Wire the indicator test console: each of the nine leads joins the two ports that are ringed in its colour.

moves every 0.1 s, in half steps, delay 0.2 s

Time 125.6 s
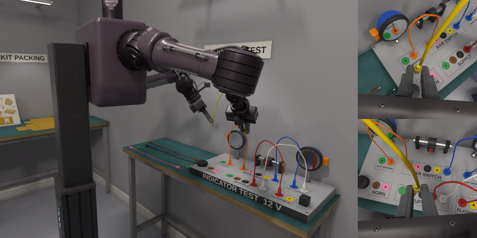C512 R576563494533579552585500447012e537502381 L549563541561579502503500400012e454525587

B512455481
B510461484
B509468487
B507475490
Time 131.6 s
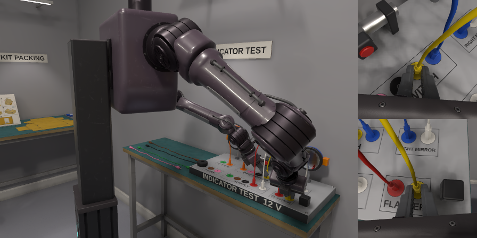C512 R607616469536578550580502440011e552529371 L601616515562579496494499400012e492536548

hold
hold
hold
L496496501
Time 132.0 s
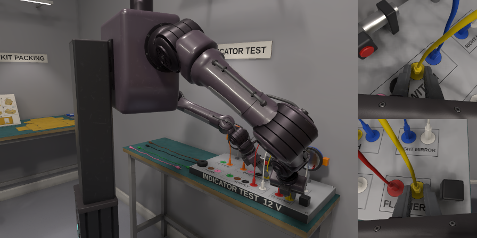C512 R607616469536579550580502440019e552529371 L601616515561579496495499400020e491536549

R496496499 L494494502
R495492497 L494492500
R494484496e507488496 L490484501
R491474492 L488474502
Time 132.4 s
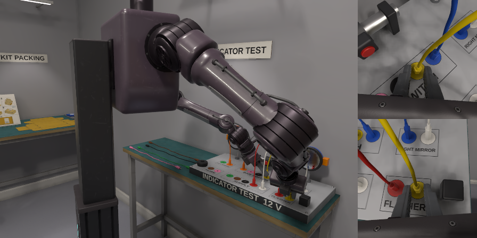C512 R607615468536579550580502440019e552528370 L601615515561579496495499400020e491536549

R490460489 L484460503e493486523
R485446486 L478448503
R484432482 L473434502
R481422479 L471422501
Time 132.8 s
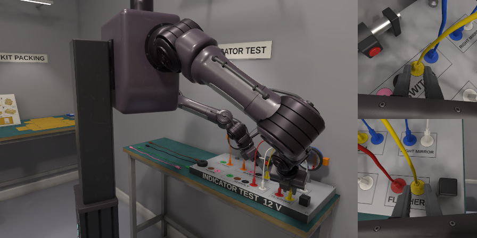C512 R605607466536579550580502440019e552523365 L598607516561579496495500400020e488534555

R482412476 L466412500
R482406476 L464406499e485476530
R485404480 L463406495
R489408487 L461410489500502500500
